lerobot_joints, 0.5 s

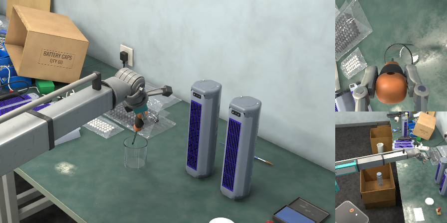R joints 35 207 198 11 -55 -142, 888 -542 227, 56 -20 -80, -82 -29 -50, 31. Torso joints 633. Camera -524 -591 990, 88 -1 -47, 1 -100 4
{"j1.pos": 34.6, "j2.pos": 206.9, "j3.pos": 197.7, "j4.pos": 10.7, "j5.pos": -54.6, "j6.pos": -141.6, "grip.pos": 44, "t1.pos": 633.1}

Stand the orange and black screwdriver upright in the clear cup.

{"j1.pos": 34.6, "j2.pos": 205.6, "j3.pos": 196.4, "j4.pos": 11.1, "j5.pos": -53.8, "j6.pos": -141.8, "grip.pos": 31, "t1.pos": 577.9}
